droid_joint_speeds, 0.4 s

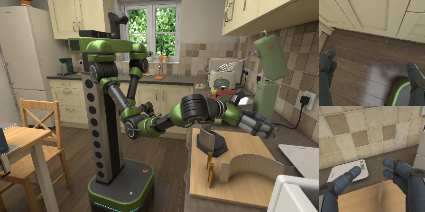R joints 28 49 77 67 -74 52, 843 -452 1085, 97 -9 -23, -10 -99 -5, 40, tips 0 -29 145, 12 28 146, -12 28 147. L joints 87 -37 122 37 -102 9, 217 376 599, 47 36 -81, 32 -92 -23, 126, tips 0 75 145, 12 -74 147, -12 -74 147. Torso joints 442. Base. Camera 676 -995 1307, -31 89 -33, 94 33 1

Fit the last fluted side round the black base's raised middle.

[0.06, 0.06, 0.03, -0.25, -0.76, 0.14, 0.68, 0.000, 0.000, 0.000, 0.000, 0.000, 0.000, 0.000, 0.000, 0.000, 0.00, 0.00, 0.00, 0.00, 0.00, 0.00, 0.00, 0.000, 0.000, 0.000, 0.000, 0.000, 0.000, 0.000, 0.000, 0.000, 0.000, 0.000, 0.000, 0.000]
